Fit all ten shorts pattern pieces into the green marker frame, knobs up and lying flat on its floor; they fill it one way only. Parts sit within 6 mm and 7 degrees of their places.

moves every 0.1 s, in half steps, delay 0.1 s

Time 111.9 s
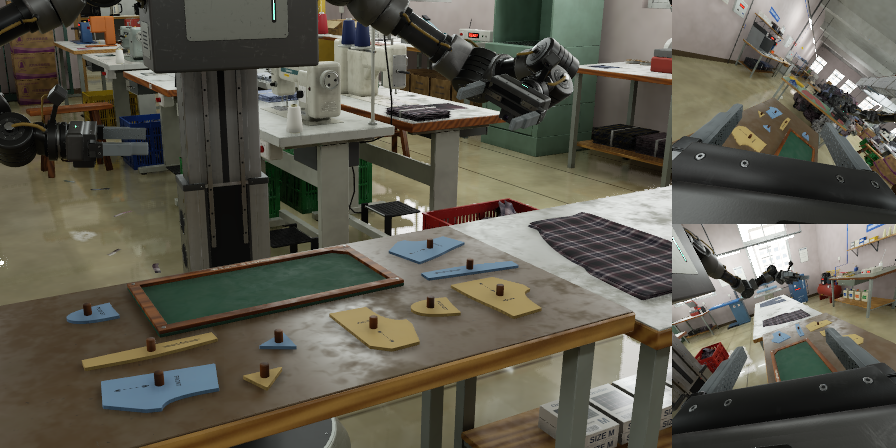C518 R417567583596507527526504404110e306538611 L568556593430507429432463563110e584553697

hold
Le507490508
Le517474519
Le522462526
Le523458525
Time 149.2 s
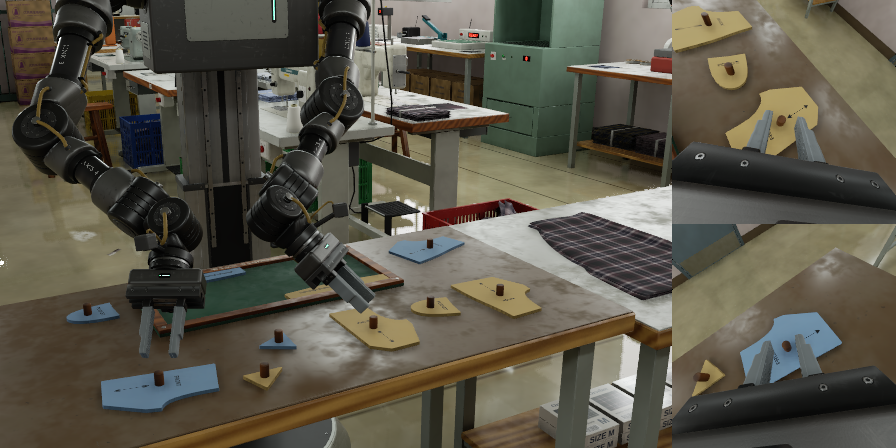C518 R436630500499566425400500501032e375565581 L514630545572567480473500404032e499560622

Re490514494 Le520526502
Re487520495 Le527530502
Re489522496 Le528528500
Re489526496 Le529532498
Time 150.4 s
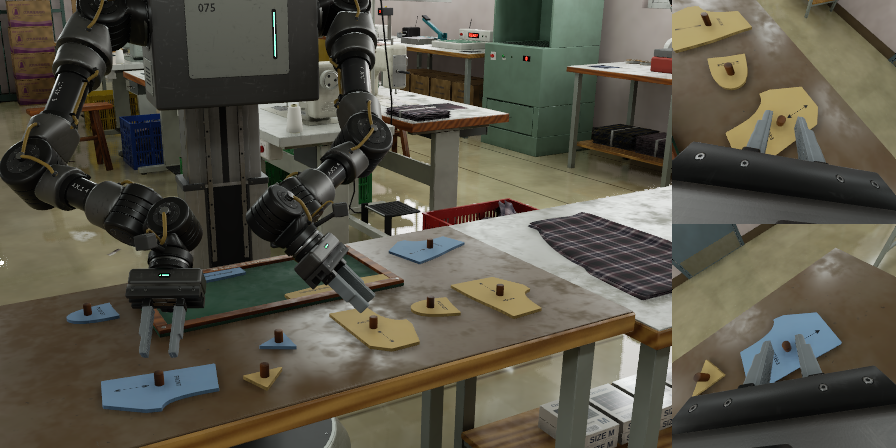C518 R436630500499566425400500501032e369582578 L514630545571567480472500404032e514579620

Re498540499 Le518526492
Re498538499 Le515524490
Re500532500 Le511522493
R500500500e502526501 L500500500e510516494
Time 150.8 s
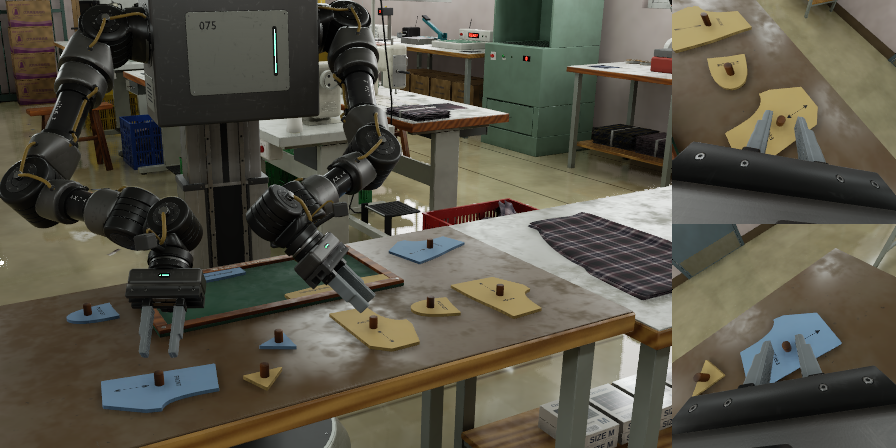C518 R436630500499566425400500501032e368590578 L514630545571567480472500404032e518584619

R502502501e502518501 L502502501e506512497
Re502514501 Le504508498
hold
L500500500
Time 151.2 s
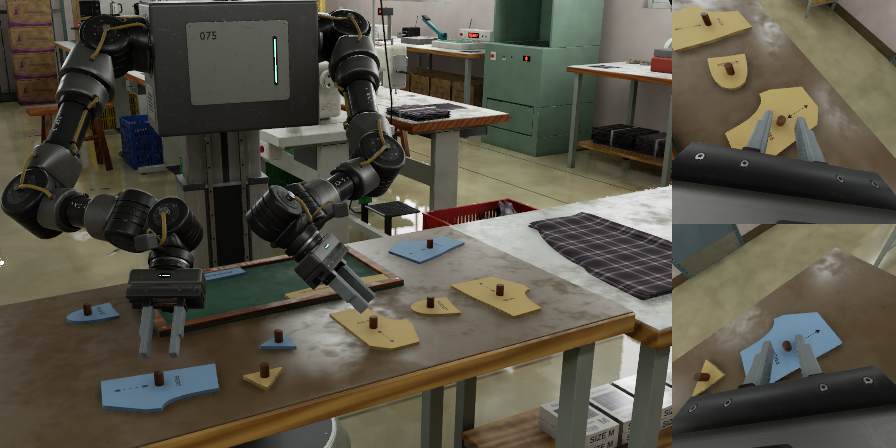C518 R436630500499566425400500501032e368595579 L514630545571567480472500404032e520587618

hold
hold
R499512495
R499522490
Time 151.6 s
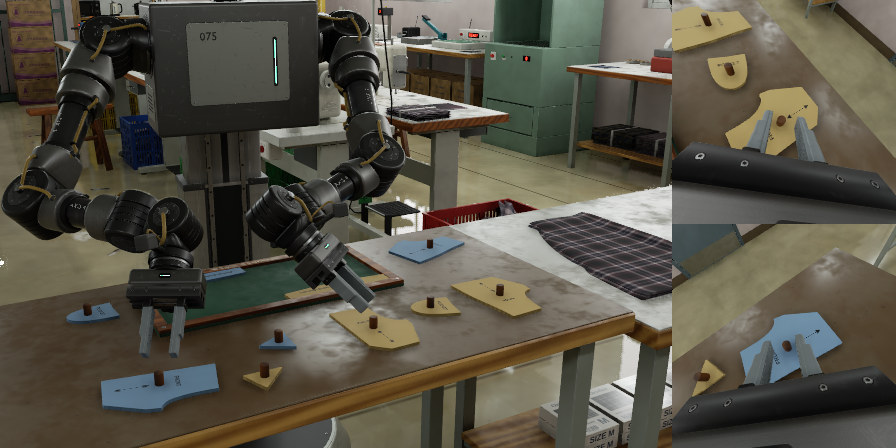C518 R436630500499566425400500501032e368595579 L514630545572567480472500404032e520587618

R498528487
R500530488
R502524489
R501518491
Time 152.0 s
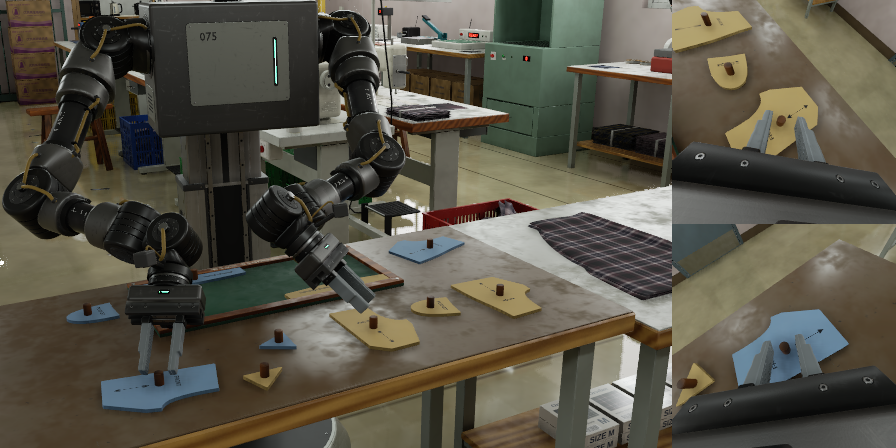C518 R436636497499566425400500501032e369594578 L514630545572567480472500404032e519587618

R500510496
R500506500
hold
hold
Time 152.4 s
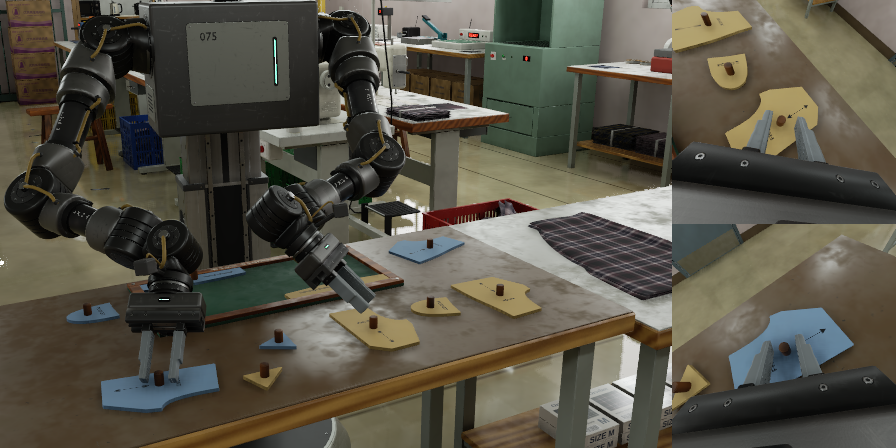C518 R436638496499566425400500501032e370594577 L514630545572567480472500404032e519587618

R500500500500500500468
hold
hold
hold
hold
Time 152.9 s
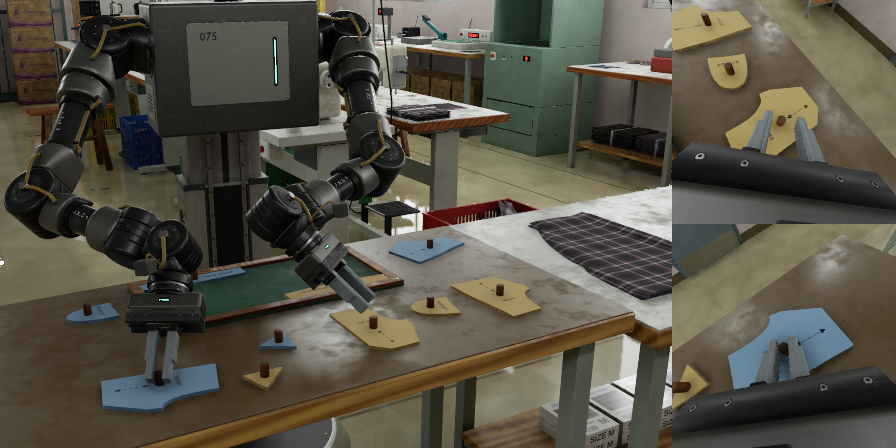C518 R436638496499566425400500501013e370594578 L514630545572567480472500404032e519587618

hold
R500498500
R500486500
R499470502
R498452508500496500500
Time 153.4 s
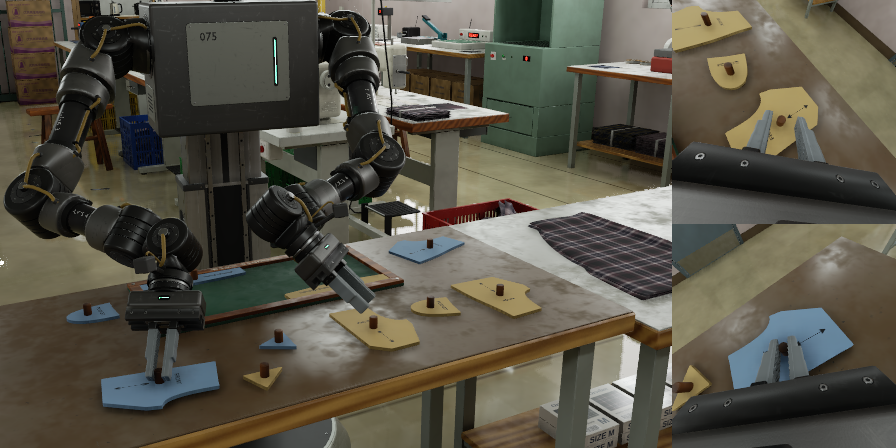C518 R436636496499566425400500501012e370594577 L514630545572567480472500404032e519587618

R498444515500490500500
R498450527500480500500
R498462538500472500500
R497478549500466500500
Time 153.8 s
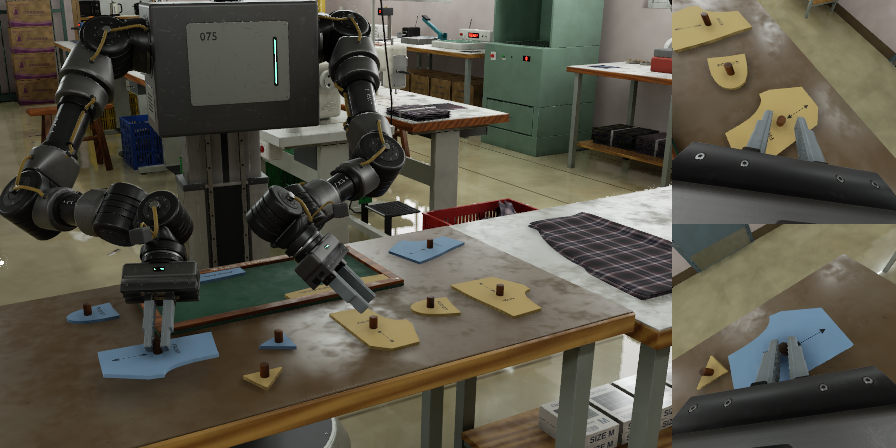C518 R435626501507566425400500491012e366595580 L514630545572567480472500404032e519587618

R497490554500464500500e460530544
R496498555500462500500e460524541
R497502554500462500500e459514534
R498502555500460500500
